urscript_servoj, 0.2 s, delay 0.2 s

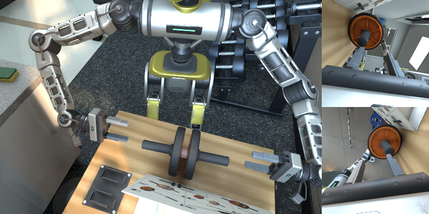R joints 53 69 -90 98 5 55 -60, 385 -168 130, 13 99 -1, 35 -5 -94, 56. L joints 36 47 -39 56 147 -100 -15, 439 254 126, -13 -99 2, -2 2 100, 56. Torso joints 410. Base. Camera 773 -6 763, -63 -6 -78, -11 99 1
servoj([0.9254, 1.2128, -1.5699, 1.7113, 0.0895, 0.9650, -1.0522]) # right
rq_move(126) # right
servoj([0.6329, 0.8130, -0.6785, 0.9781, 2.5642, -1.7460, -0.2582]) # left
rq_move(125) # left
set_torso([0.410])
set_base([0.000, 0.000, 0.0000])

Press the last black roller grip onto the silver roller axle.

halt
